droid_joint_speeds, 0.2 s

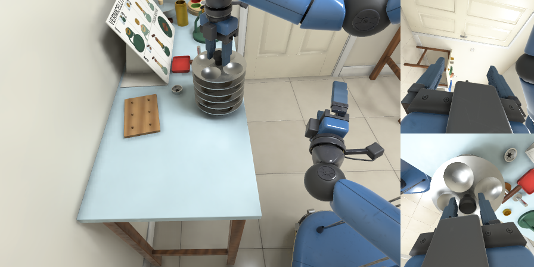R joints 7 43 60 0 -103 -74, 669 -286 1014, 0 0 -100, 92 -39 0, 46. L joints -35 -2 84 99 -56 -13, 351 -197 1000, 0 -100 4, -2 4 100, 94. Torso joints 777. Base. Camera 482 305 1442, 26 -56 -79, -94 -34 -6

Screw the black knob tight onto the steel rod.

[0.00, 0.01, -0.01, 0.00, -0.01, -1.49, 0.51, 0.00, 0.00, 0.00, 0.00, 0.00, 0.00, 0.00, 0.000, 0.000, 0.000, 0.00]
